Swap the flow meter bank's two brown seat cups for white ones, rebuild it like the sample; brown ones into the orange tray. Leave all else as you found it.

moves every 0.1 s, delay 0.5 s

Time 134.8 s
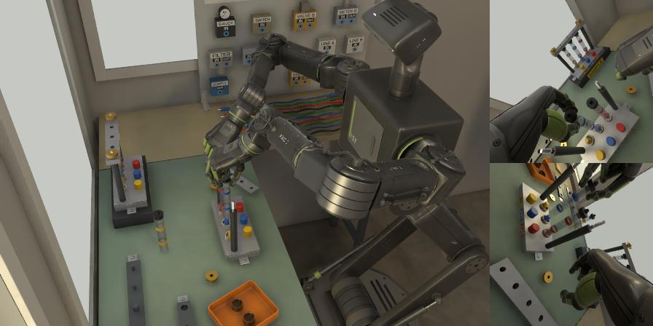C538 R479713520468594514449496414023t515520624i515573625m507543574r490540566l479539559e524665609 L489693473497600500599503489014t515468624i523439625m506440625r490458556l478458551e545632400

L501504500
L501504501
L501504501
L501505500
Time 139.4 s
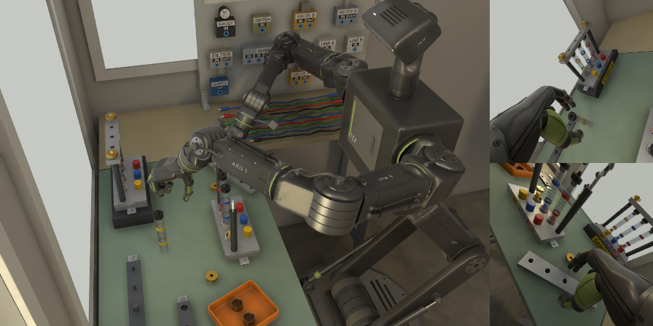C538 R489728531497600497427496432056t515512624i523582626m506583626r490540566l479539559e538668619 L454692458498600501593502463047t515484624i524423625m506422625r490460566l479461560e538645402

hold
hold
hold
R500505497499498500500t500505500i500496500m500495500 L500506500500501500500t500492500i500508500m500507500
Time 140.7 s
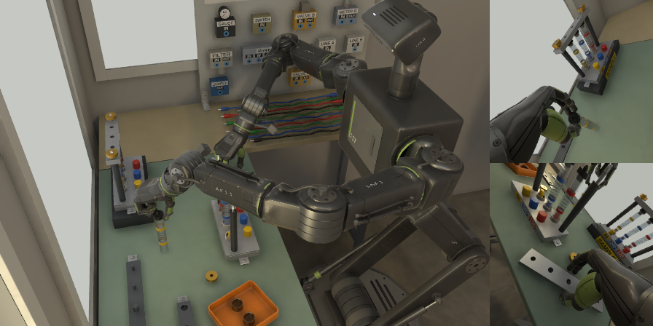C538 R489733530497600497429496430042t515518624i523575626m506575626r490540566l479539559e537670618 L447705455498600502591502458021t515472624i524436625m506436625r490460566l479461560e535654405

Rt501513497i499492497m500495497r500500498l500500498 Lt501492497i499505498m499503498r500500499l500499499
Rt501520495i499489497m499491496r500500497 Lt502484495i498508497m500506497r500500497l501500497
Rt502521495i499489497r500500497l501500497 Lt502485495r500500497l501499497
R501499499t502521495i499488497m499490497r500500497 Lt502485495i499509497m500507497r500500497l501499498
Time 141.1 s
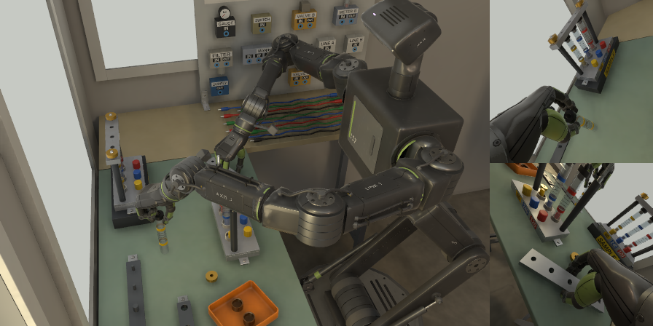C538 R489733530497600496428495430033t515520625i524569626m506569626r490540566l479539559e537670618 L447707456498600502591503458015t515468623i524439625m506438624r490460565l479461558e535655405

Rr500500497l501501498 Lr500500497l501499498
Rr500500497l500500498 Lt502485495r500500497l500500498
Rr500500497l500500498 Lr500500497l500500498
Lt502484495i498510497m500508497l500500498
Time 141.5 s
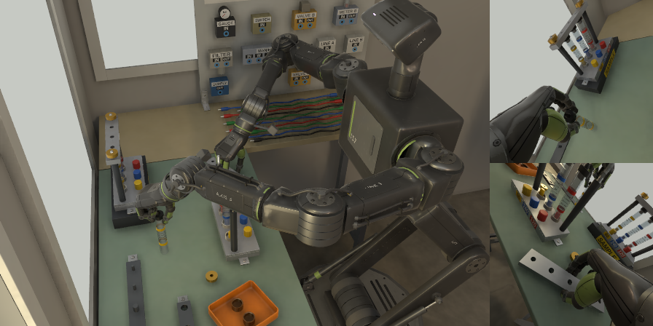C538 R489733530497600497428496430031t515522624i524568625m506568625r490540564l479539558e537670618 L447707456498600501591503458014t515468623i524439625m506438624r490460564l479461557e535655405

Rm500491497r500501498l500501498 L502498499r500499498l500499498
L504491500l500499498
L507484500r500499498
Ri498489497r499501498l500501499 L518479503e509484490
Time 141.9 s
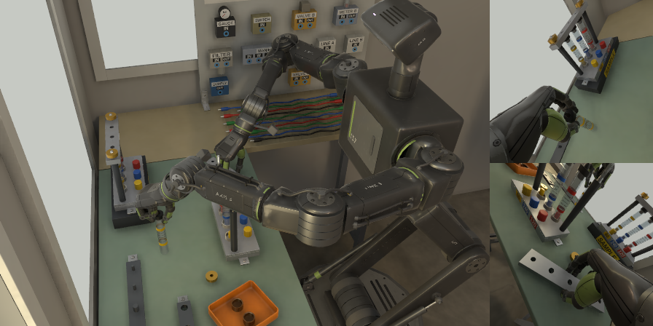C538 R489733530497600497428496430031t515522624i524567626m506567625r490540560l479540555e537670618 L447707456498600502591503458013t515467623i524439625m506438624r490460560l479460554e535655405

L530478505
L540479506r499498499
Rr500502499l500501499 L545481507500500500500
L548482507e522482480
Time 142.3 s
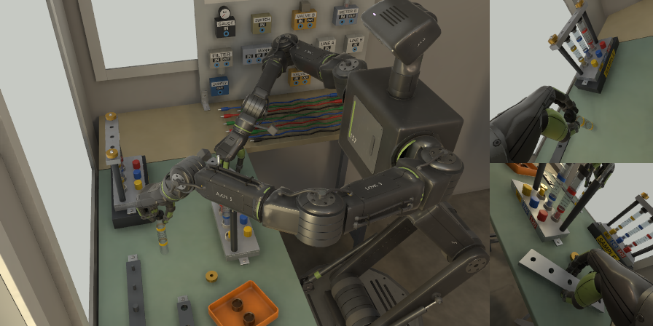C538 R489733530497600497428496430031t515522624i524567626m506567625r491541558l479540553e537670618 L448706456498600502591502458013t515468624i524440625m506439624r490459557l478459552e535654405

L549484507e522483482
L547487506e521487484
L543490504
L537495501
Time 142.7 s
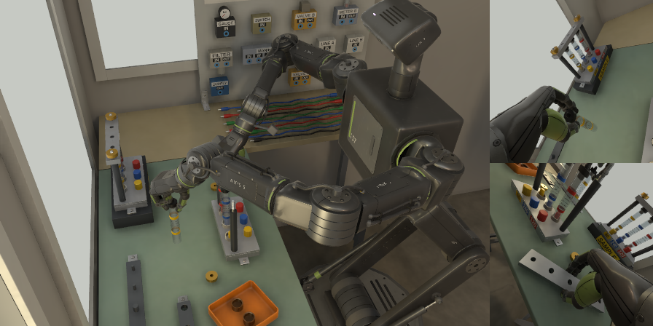C538 R489733530497600497428496430031t515522624i524567626m506568625r490542556l478541552e537670618 L461697458497600501591503458013t515468624i524440625m506439624r490458556l478459551e543645396

L529500500
L517505499
L508507500
L503505500
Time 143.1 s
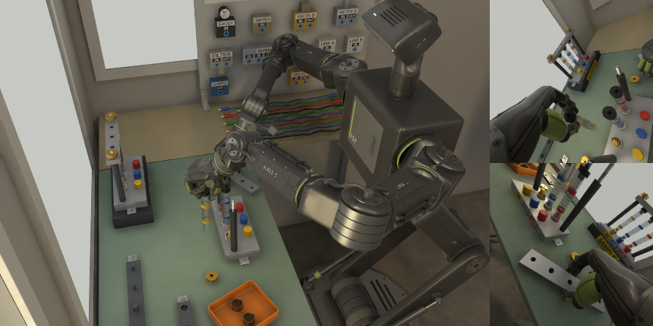C538 R489733530497600497428496430031t515522624i524567626m506568625r490543556l478542551e537670618 L479691460497600502591503458013t515468624i524440625m506439624r490457556l478459551e551640390

hold
hold
L501499499
hold
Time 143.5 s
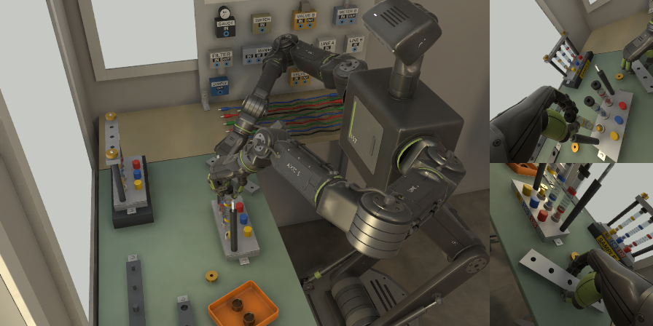C538 R489733530497600497428496430031t515522624i524567626m506568625r490543556l478542551e536670618 L491691461497600502591503458013t515468624i524440625m506439624r490457556l478459551e556639385

Lt503483494i497510496
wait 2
L501500501
L501502502
L502503503
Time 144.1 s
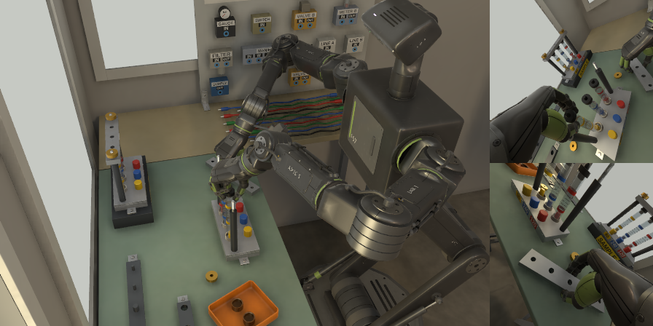C538 R489733530497600497428496430031t515522624i524567626m506568625r490543556l478542551e536670618 L492693461498600502591503458013t515468624i524440625m506439624r490457556l478459551e556640385

L502504502
L501505501
L501505501
L501504501
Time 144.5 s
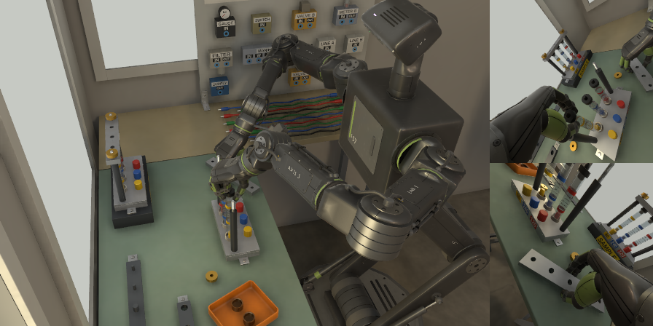C538 R489733530497600497428496430031t515522624i524567626m506568625r490543556l478542551e536670618 L492693461498600502591503458013t515468624i523440625m506439624r490457556l478459551e556640385

L501504502
L501504502
L501504501
L501505500
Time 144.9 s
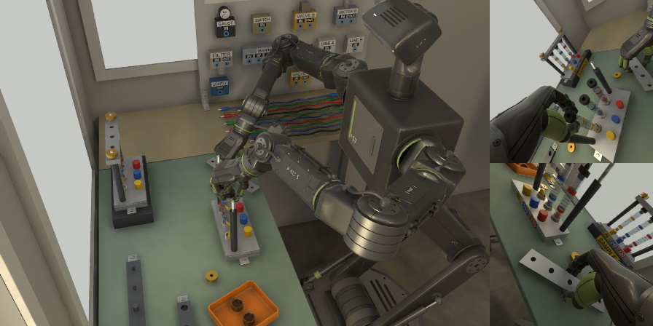C538 R489733530497600497428496430031t515522624i524567626m506568625r490543556l478542551e536670618 L492695462498600502591503458013t515468624i523440625m506439624r490457556l478459551e555641385

L501505500e499499501
L501504499
L501504499
L502505499
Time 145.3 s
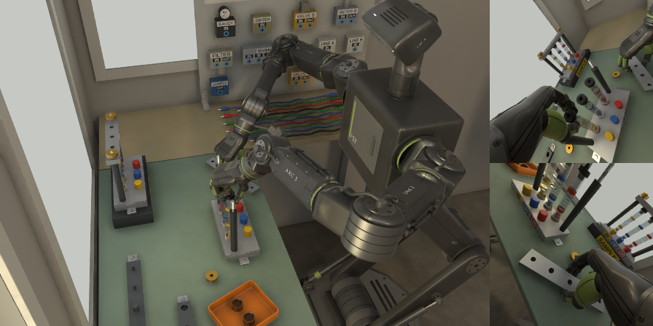C538 R489733530497600497428496430031t515522624i524567626m506568625r490543556l478542551e536670618 L492697463498600502591503458013t515468624i523440625m506439624r490457556l478459551e554642386

L501504499
L501501499
hold
hold
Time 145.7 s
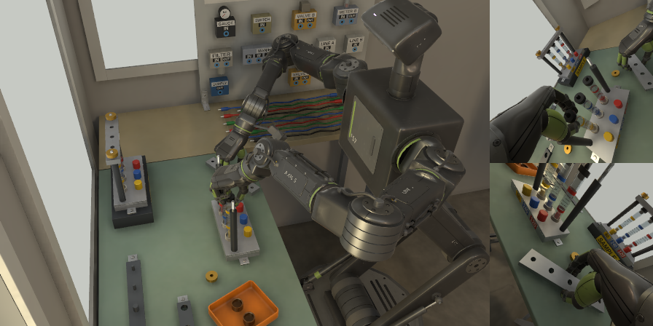C538 R489733530497600497428496430031t515522624i524567626m506568625r490543556l478542551e536670618 L492699463498600502591503458013t515468624i523440625m506439624r490457556l478459551e554642386

hold
Lt501491498i499506499m500504499
Lt500499500i500501500m500501500
Lt500502500i500498500m500498500
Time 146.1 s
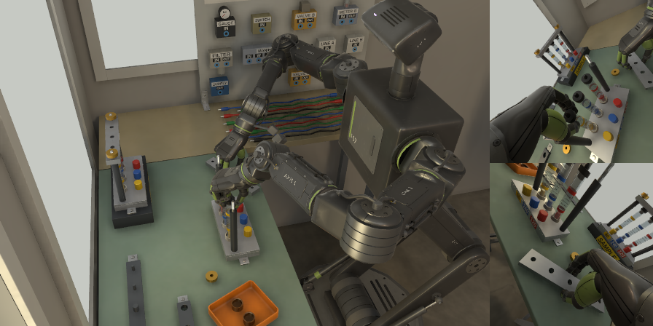C538 R489733530497600497428496430031t515522624i524567626m506568625r490543556l478542551e536670618 L492701463498600502591503458015t515469624i523439625m506438625r490457556l478459551e553643386

R501497499 Lt500503500i500496500m500496500
R501489498 Lt500509500i500490500m500490500r500501502l500501502
R501479496t503522494 L501498500t500510500i500489500m500489500r500502504l500501503
R502466489500501500500 L501491500m500493500r500501503
R503456482500503500500e486488492 L502482499t500503500m500497501r500501506l501501505
R504451476500503500500 L502472498
R506451473500503500500 L503465497r500500504l501501504
R507452471500504500500 L506464491r500500502l500500502
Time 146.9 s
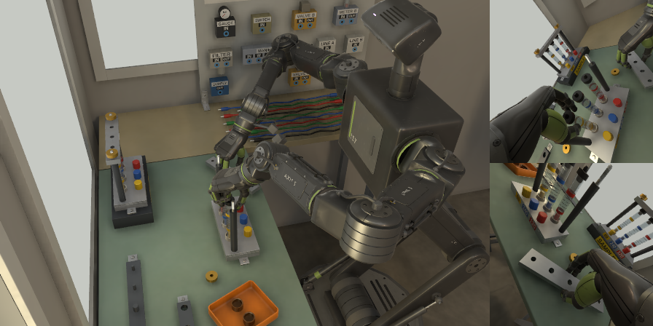C538 R489731530497600497428496430031t515522624i524567626m506568625r490543556l478542551e536670618 L492702463498600502591502458028t515475624i523432625m506431625r490458557l478459552e553643386

R508452472500506500500 L508468484r500500502
R512453471500508500500 L505478477l500500501
R514455469500510500500e471474463 L501489473e517500488
R512459466500512500500e470471456 L495503471
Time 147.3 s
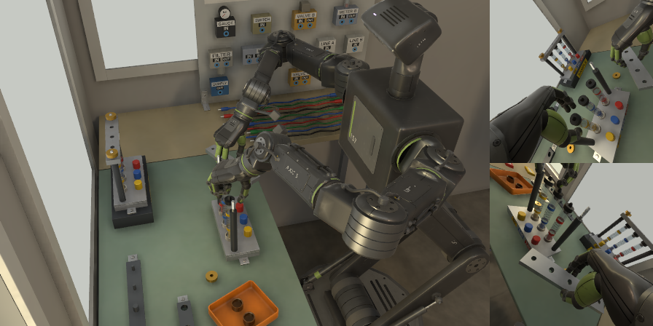C538 R490710520497600497425496434031t516522624i524567626m506568625r490543556l478542551e529664613 L492691462498600502591503458039t515480624i523426625m506426625r490459564l479461558e555639386

R508463463500514500500e472469448 L491515471
R499471459500514500500 L490529473
R491478455500514500500 L490538476
R486486454500514500500 L492542480
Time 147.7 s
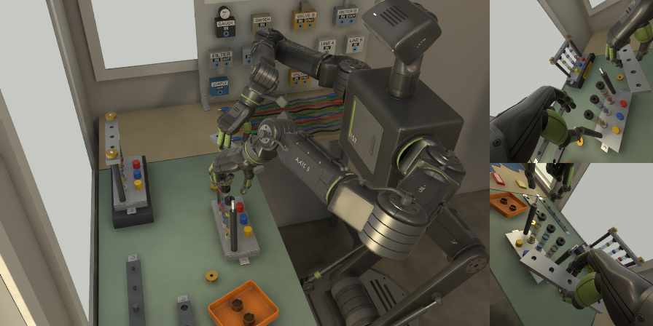C538 R494693510497600497420496441030t516522624i524567626m506568625r490543556l478542551e519659604 L493682455498600502591503458039t515480624i523426625m506426625r490459566l478461559e561637383

R484493456500513500500 L494542483
R486501464500510501500 L496538486499500501500e502515496
R489507473499507501500 L496532489
R494510486499504501500t501521495 L497523492
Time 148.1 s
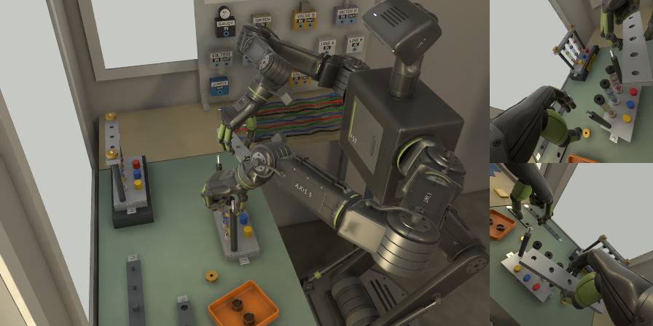C538 R495680493496600497409496458030t516522624i524567626m506568625r490543556l478542551e507646583 L489691443498600502591503458039t515480624i523426625m506426625r490459566l478461560e565642378

R498511497 L498517495
L499509498
R501501502
hold
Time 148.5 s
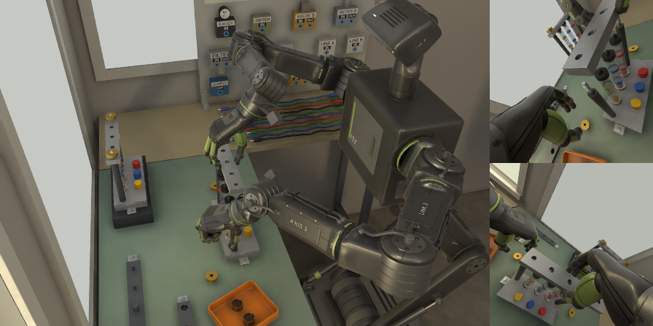C538 R488679474496600498403496476030t516522624i524567626m506568625r490543556l478542551e501642557 L486710435497600501591503458039t515480624i523426625m506426625r490459566l478461560e566651375

hold
hold
R501498501
hold
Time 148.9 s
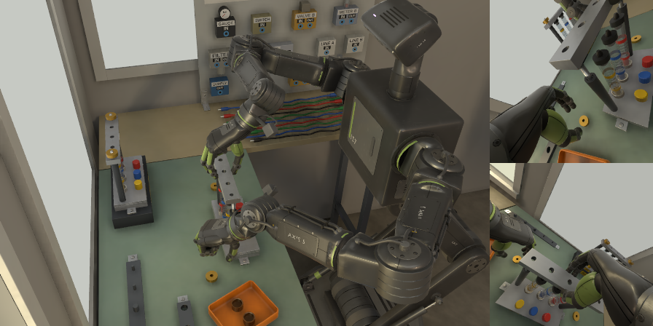C538 R487682473496600498403495477031t515522624i524567626m506568625r490543556l478542551e501643556 L485715434497600501591503458039t515480624i523426625m506426625r490459566l478461560e566654375

hold
hold
L501498502
R501498503 L500498503
hold
L501499502
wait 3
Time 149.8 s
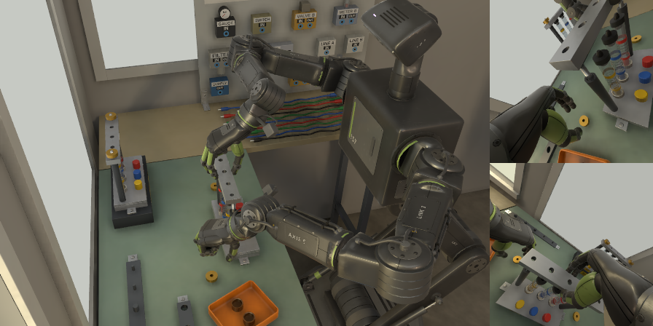C538 R487682473496600498403495477031t515522624i524567626m506568625r490543556l478542551e501643556 L485715434497600501591503458039t515480624i523426625m506426625r490459566l478461560e566654375

R501499501
R501501501501499499500
R501503501
R501503501500500500500
R501503502
R501502502
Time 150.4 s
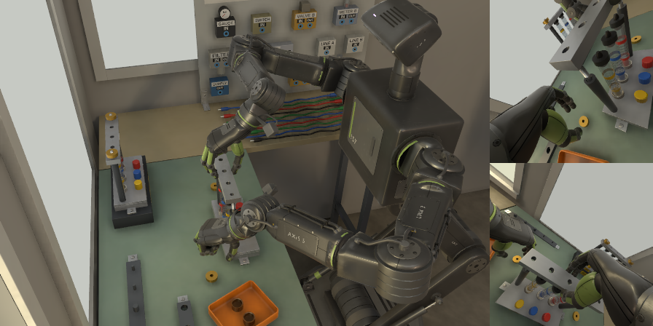C538 R487682473496600498403495477031t515522624i524567626m506568625r490543556l478542551e501644556 L485715434497600501591503458039t515480624i523426625m506426625r490459566l478461560e566654375

R501501501
hold
hold
hold
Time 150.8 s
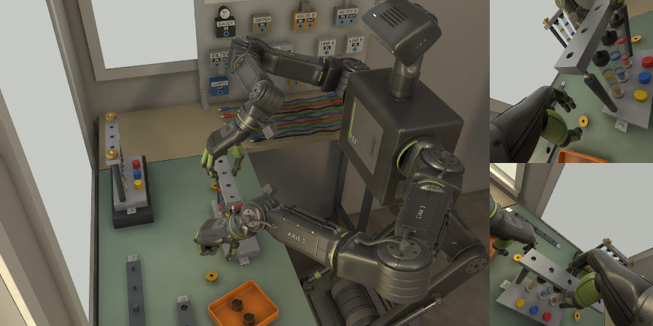C538 R487684473496600499403496476031t515522624i524567626m506568625r490543556l478542551e501644556 L485715434497600501591503458039t515480624i523426625m506426625r490459566l478461560e566654375

R501499502
R501501502
R501504501
R501504501
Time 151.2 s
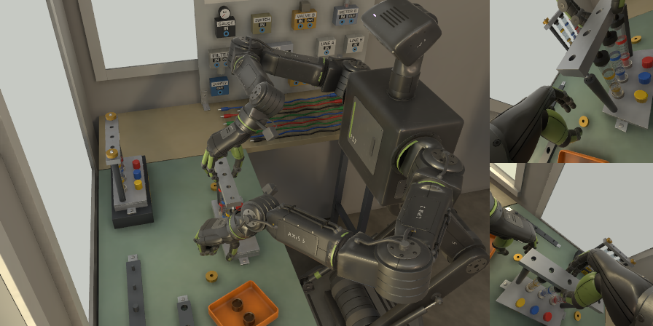C538 R487685473496600499403496476031t515522624i524567626m506568625r490543556l478542551e501645556 L485715434497600501591503458039t515480624i523426625m506426625r490459566l478461560e566654375

R501504501
R501503501
R501504501
R501504501
R501504502
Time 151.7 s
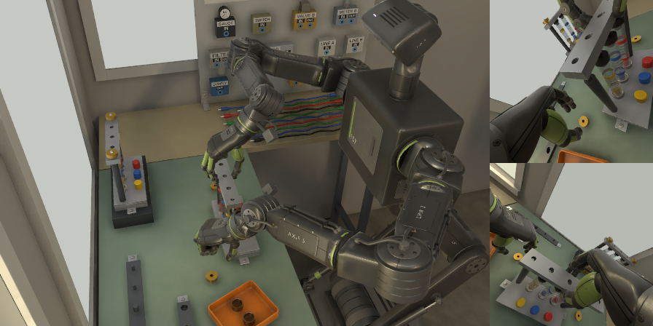C538 R487687473496600499403496476031t515522624i524567626m506568625r490543556l478542551e500645556 L485715434497600501591503458039t515480624i523426625m506426625r490459566l478461560e566654375

R501504502
R501504501
R501503501
hold
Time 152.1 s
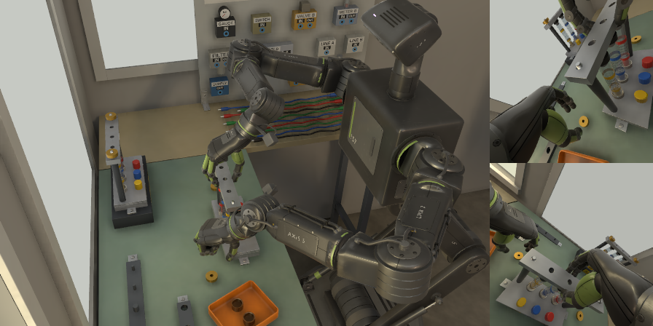C538 R487689473496600499403496476031t515522624i524567626m506568625r490543556l478542551e500647556 L485715434497600501591503458039t515480624i523426625m506426625r490459566l478461560e566654375

hold
hold
Lt500504501i499494501m499505497
Lt500514502i497484502m499520485
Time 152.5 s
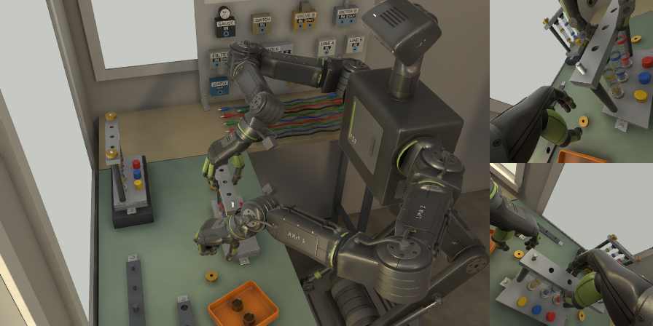C538 R487692473496600499403496476031t515522624i524567626m506568625r490543556l478542551e500648556 L485715434497600501591503458039t515480624i523426625m506426625r490459566l478461560e566654375

Lt500524501i494475500m499526469
Lt501526498i494476497m500522457
Li495486497m501510470
Lt500508498i497494498m501502484
Lm501500494
hold
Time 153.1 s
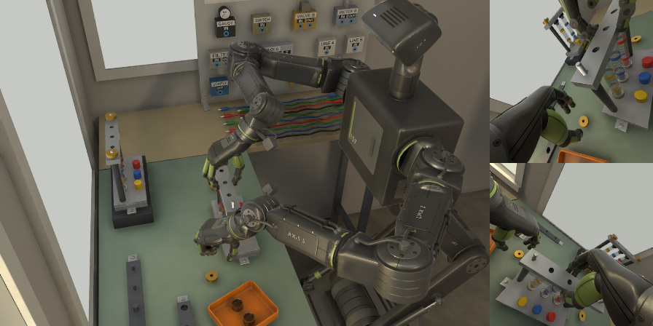C538 R487692473496600499403496476031t515522624i524567626m506568625r490543556l478542551e500648556 L485715434497600501591503458047t515490626i521414627m506441615r490459566l478461560e566654375

R501500501t500515496i499492498m500494497 L500500501t500493501i500507501
Rt500504499i500498499m500498499 L499503501500499500500t500489501i500511501
R501499501500499500500t500499500i500501500m500501500 L497507501500497500500t500486501i500514501
Rt500497500i500504500m500503500 L496509500500497500500t500488500i500513500
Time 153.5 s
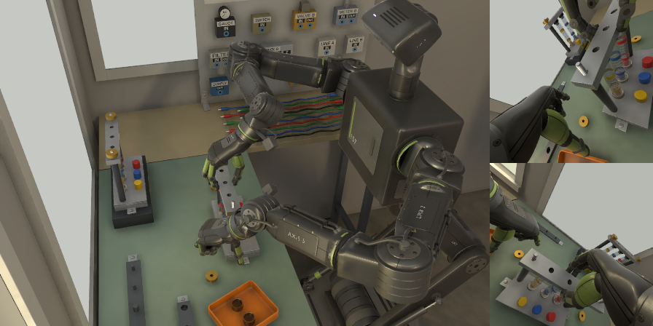C538 R487692473496600499403496476031t515522624i524567626m506568625r490543556l478542551e500648556 L485715434497600501591503458071t515511623i515395624m506456577r490459566l478461560e566654375

R500498501500500500500t500495500i500506500m500507500 L497509500500497500500t500489500i500513500
R500492501t500491500i500511500m500511500r500499502l500499501 L497508500500497500500t500497500i500502500
R501486501t500495500i500508500m500508500r500498506l501498505 L497509500500496500500t500493500i500506500m500500499l501500499
R501482502t500499500r500498504l500498504 L497510499500496501500t500496500i500504500l501500500
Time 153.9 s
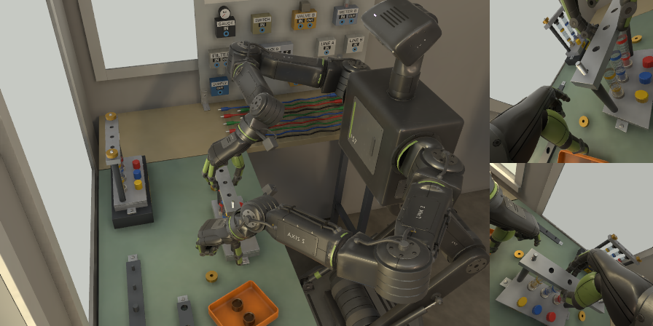C538 R487692473496600499403496476032t515521624i524568626m506568625r490543556l478542551e500648556 L485715434497600501591503459060t515505624i515402625m507456575r490459566l478461560e566654375

R501483502r500497504l501498505 L497510500500497501500
R501489501r500499505l501499504 L497510500500497500500t500501500
Rl501500504 L497510500500497500500t500492499i501509499m500500499r500500499l500500499
Rr500501503l500500502 L497509500499497500500t500497500i500501500m500500501r500501500l499500500e496502502
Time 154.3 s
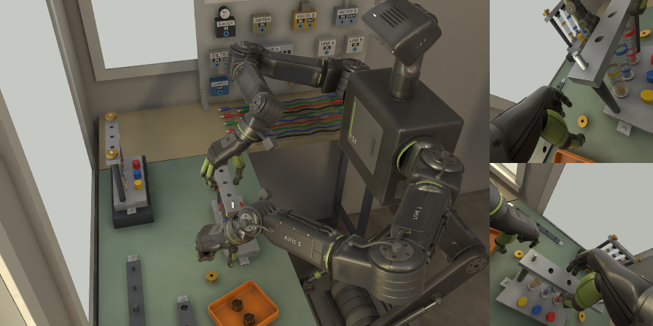C538 R487690473496600499403496476049t515514624i524577626m506578625r490542557l478541552e500647556 L483720434498600501593503464041t515492625i515416625m507456575r490459566l478461560e563657376

L498507500t500493500i500506500m499500500l500500499e495501503
L499505501500499500500t500502500i500495500m500500501r500500501l500500501e498501501
L500505501i500496500
L500504501500499501500
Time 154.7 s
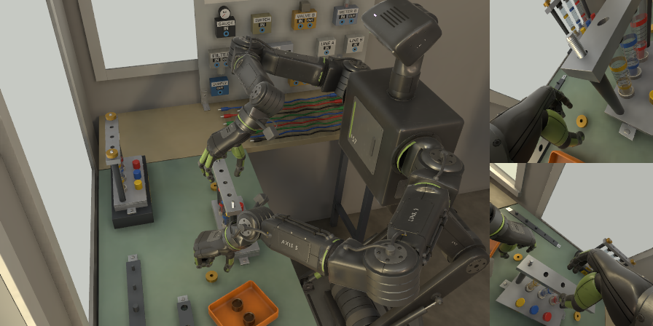C538 R487685473496600499403496476050t515514624i524579626m506579625r490539563l479539557e501645556 L481724433497600502595503468035t515488625i515420625m507456574r490459566l479461560e562659377

L501504501
hold
hold
hold
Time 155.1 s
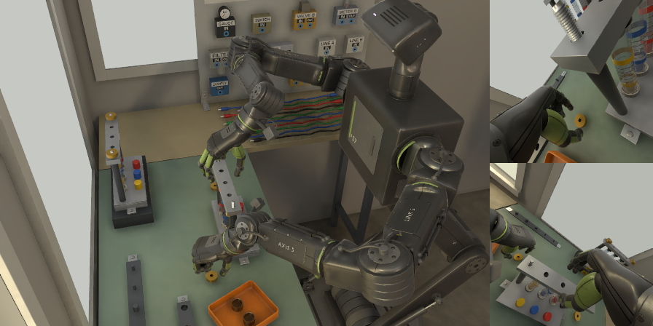C538 R487685473496600499403496476050t515514624i524579626m506579625r490540566l479539559e501644556 L480729433497600501596503471029t515484624i515423625m506456574r490460566l478461559e561660378

hold
hold
hold
Rt500497501i499505501m499494498
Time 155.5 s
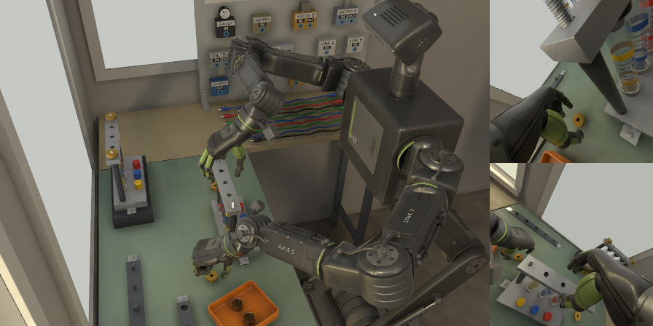C538 R487685473496600499403496476050t515514624i524579626m506579625r490540566l479539559e501644556 L480730433497600501596504471032t515486624i515421625m507456574r490460566l478461560e561661378

Rt500488501i497514501m499479487
Rt500480500i494521499m499468468
Rt500479498i493519497m500475460
Rt500486497m501487470
Rm501496486
Rm501498493
Rt500499500m500500495
Rm500500496
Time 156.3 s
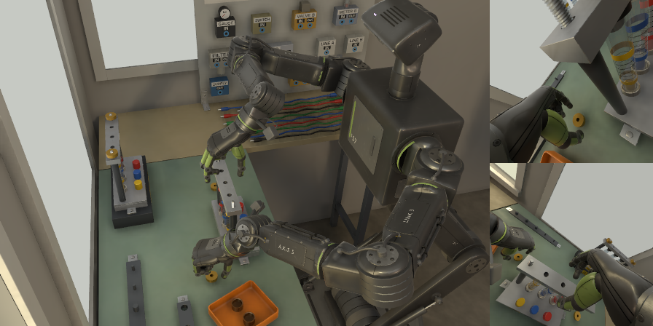C538 R487685473496600499403496476061t515498625i519598626m505550601r490540566l479539559e501644556 L480730433497600501596504471032t515486624i515421625m507456574r490460566l478461560e561661378

hold
Rm500500499
hold
hold
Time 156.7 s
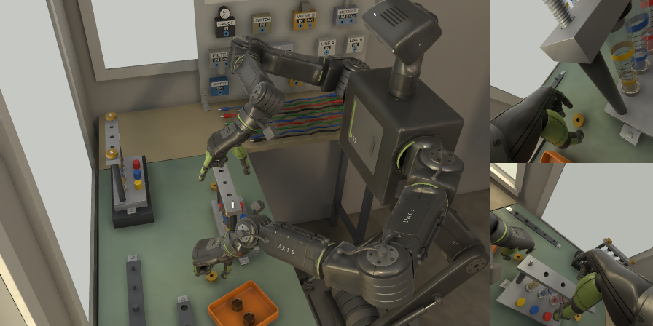C538 R487685473496600499403496476071t515488623i516605624m506543578r490540566l479539559e501644556 L480730433497600501596504471032t515486624i515421625m507456574r490460566l478461560e561661378

R499496512500499500500t500506502i499488502 L501504501t500494500i500505500
R497493525500498500500t500511501i499483501 L501509501500500499500
R495492537499496500500t500511501i500485501 L501510502i500505500
R493493545499495500500t500511500i500489500 L500507502t500496500i500504500
R489498549500494500500t500510500i500495500 L501504501t500497500i500504500
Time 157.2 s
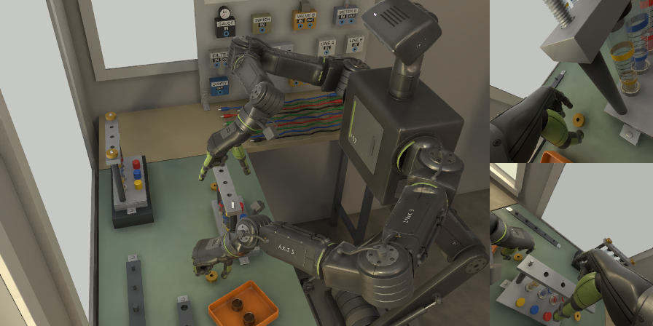C538 R487685473496600499403496476071t515488623i516605624m506543574r490540566l479539559e501644556 L480730433497600501596504471032t515486624i515421625m507456574r490460566l478461560e561661378

R487503548501494500500t500511500i500496500 Lt500497500i500504500
R488511541500494500500t500510500i500495500 Lt500496500i500504500
R490518533500494500500t500502500i500494500 Lt500496500i500504500
R492529525500494500500t500502500i500497500 Lt500496500i500504500
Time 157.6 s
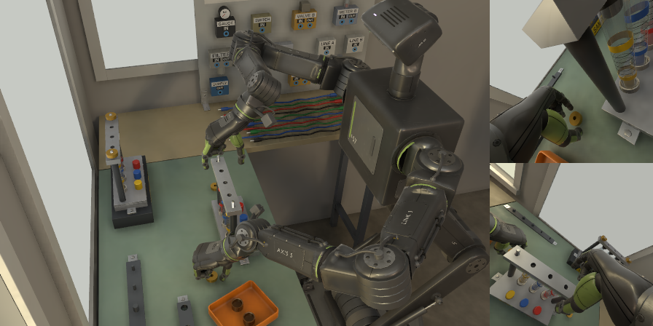C538 R485683484496600498404496472051t515499625i515588625m506543574r490540566l479539559e502645566 L480734433498600501596503471024t515480624i515426625m507456574r490460566l478461560e560662378

R495539520500494500500t500502500i500497500 Lt500496500i500504500
R498546516500493500500t500509499i501491499m500500498r500500498l500500499 Lt500499500i500502500
R499548515500493500500t500501500i500499500m500501500r500500501l501500500 Lt500493498i501507498m500500498r500500498l501500498
R501548513500493500500t500499500i500504500m500500501r500500501l500500501 Lt501487496i502513496m500500497r500500497
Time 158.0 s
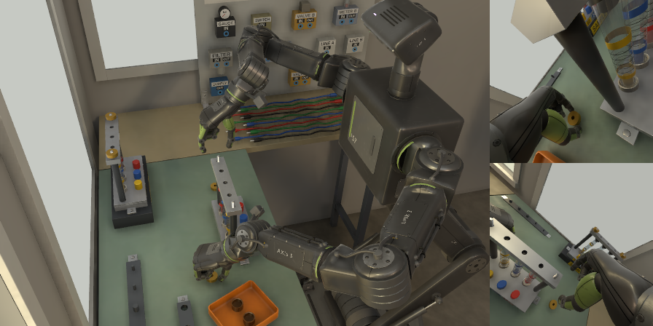C538 R480687505496600498408496462034t515512625i515579625m506543574r490540566l479539559e511652592 L480735433498600501596503471016t515475624i515432625m507456574r490460566l478461560e560663378

R501545511500494501500l500500501 Lt501485496i502514496m500500497r500500497l501500497
R501538509500495501500 Lt501485496i502514496m500500497r500500497
R501532508500496500500 Lm500500497r500500497l501500497
R501523505500497500500 Lm500500497r500500497
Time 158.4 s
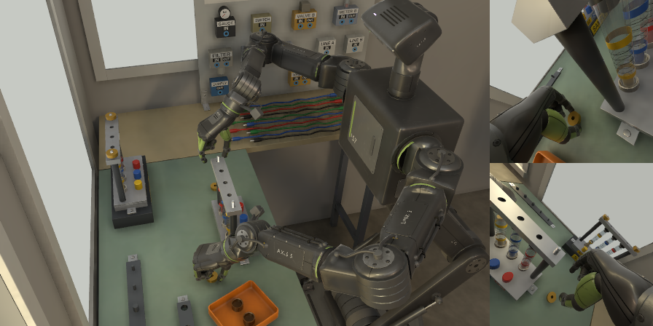C538 R478703512497600498411496454027t515517624i515573625m506543573r490540565l478539559e515659599 L480735433498600501596503471015t515474625i515433626m507456574r490460566l478461560e560663378

R501516503 Lm500500497r500500497l500499498
R501508501 Lm500500497r500499497l500500498
hold
Lm500500497r500499498l500499498
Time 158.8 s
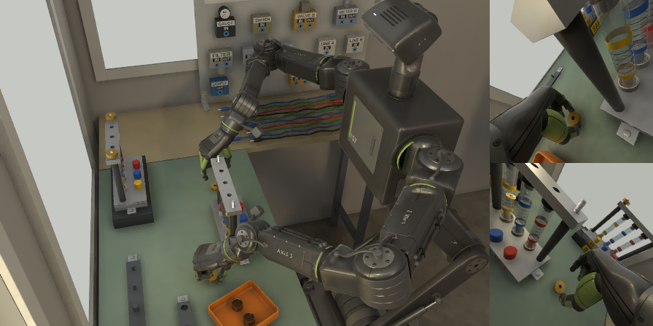C538 R478722516497600497416496447032t515514625i515579625m506543575r490540566l478539560e520668605 L480735433498600501596503471013t515473624i516434625m507456570r490460562l479461557e560663378

hold
hold
Lm500499498r500499499l500499499
hold
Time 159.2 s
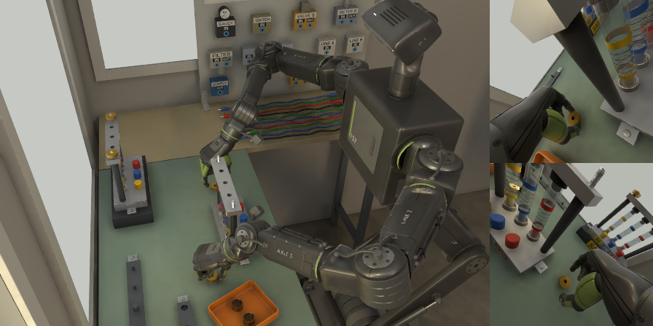C538 R478728517497600497417496445032t515514625i515579625m506543575r490540566l478539560e522671606 L480735433498600501596503471013t515473624i516434625m507456566r490459559l479460554e560663378

R501499498 L500499499
Re497497497 Lr499499499
hold
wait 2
R500504501t500506500i500495500
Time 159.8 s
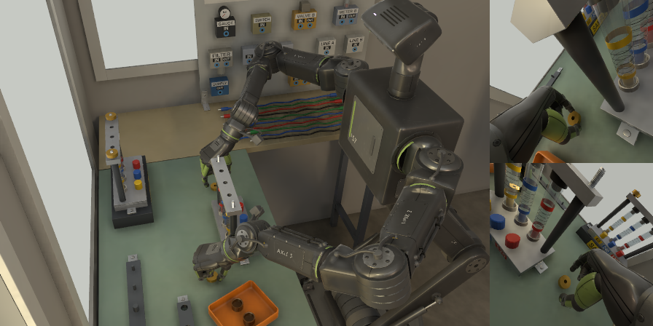C538 R478728517497600497416496445032t515514625i515579625m506543575r490540566l478539560e521671606 L480735433498600501596503471013t515473624i516434625m507455563r490458557l478459551e560663378

R499509501
R499510500t500506500i500495500
R500508500500499501500t500505500i500495500
R501504500t500504500i500495500
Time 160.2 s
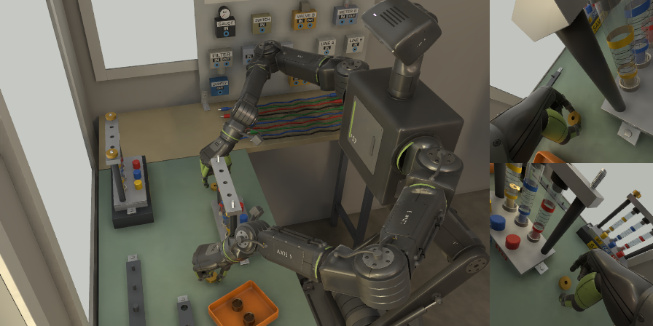C538 R478728517497600497416496445032t515514625i515579625m506543575r490540566l478539560e521670605 L480735433498600501596503471013t515473624i516434625m507455562r490457556l478459551e560663378

Rt500504500i500495500
Rt500505500i500495500
Rt500505500i500495500
Rt500505500i500495500
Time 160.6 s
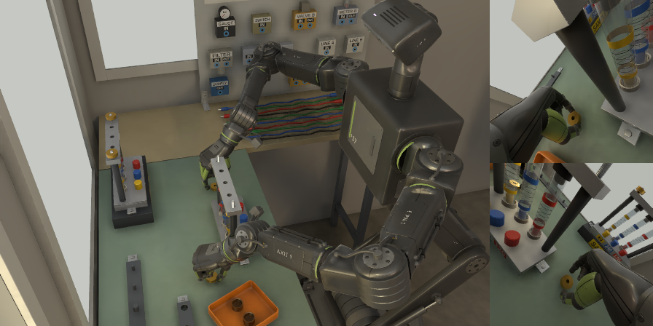C538 R477732517497600497417496445023t515520625i515574625m506543575r490540566l478539560e521672605 L480735433498600501596503471013t515473624i516434625m507455562r490457556l478459551e560663378

Rt500503499i500497499
Rt501509497i501491497m500500498r500500498l501500498 Lt502485496i501514496
Rt501515496i502486496m500500497r500500497
Rt501516496i502485496m500500497l501500497
